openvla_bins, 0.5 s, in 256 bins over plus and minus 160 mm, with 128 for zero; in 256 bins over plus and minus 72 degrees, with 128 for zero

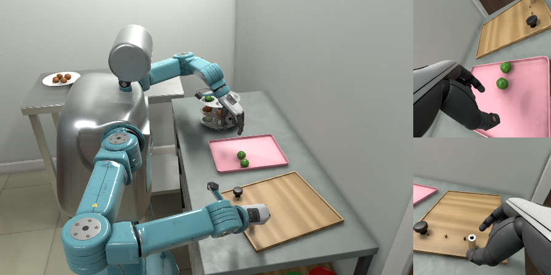R 117 222 975, -8 34 94, 99 -10 12, 25, tips 15 19 124, 15 75 126, 6 43 74. L 99 -31 1341, 1 84 54, -82 -30 49, 32, tips 16 -14 125, 16 -79 126, 7 -44 74. Base. Camera 793, -2 -84 -54

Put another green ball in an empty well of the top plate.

128 128 128 128 128 128 67 128 128 128 128 128 128 128 128 128 146 163 105 128 123 125 85 128 128 128 128 128 128 128 128 128 128 128 128
